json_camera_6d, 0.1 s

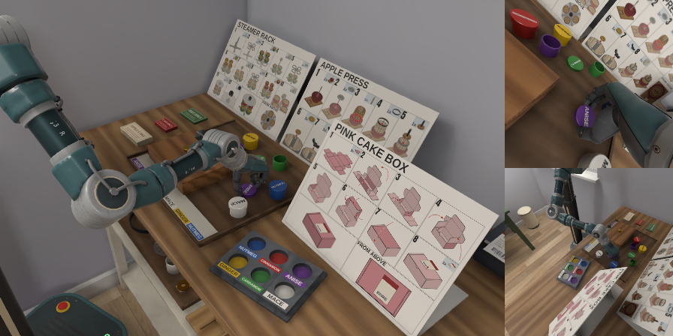R -10 53 1238, 0 80 60, 72 -41 55, 42, tips 15 14 124, 24 71 125, 7 72 125, -10 40 63, -21 40 56. Base. Camera 812, 1 -80 -60
{"arm": {"position": [-0.010, 0.053, 1.238], "rotation": [-0.690, -0.433, 0.580, 0.724, -0.412, 0.554], "gripper": 0.042, "thumb": [0.015, 0.014, 0.124], "index": [0.024, 0.071, 0.125], "middle": [0.007, 0.072, 0.125], "ring": [-0.010, 0.040, 0.063], "little": [-0.021, 0.040, 0.056]}, "base": [0.000, 0.000, 0.000]}

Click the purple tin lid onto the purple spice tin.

{"arm": {"position": [-0.012, 0.019, 1.227], "rotation": [-0.644, -0.456, 0.614, 0.765, -0.386, 0.516], "gripper": 0.027, "thumb": [0.017, 0.034, 0.121], "index": [0.023, 0.061, 0.123], "middle": [0.006, 0.061, 0.122], "ring": [-0.010, 0.040, 0.060], "little": [-0.020, 0.040, 0.054]}, "base": [0.000, 0.000, 0.000]}
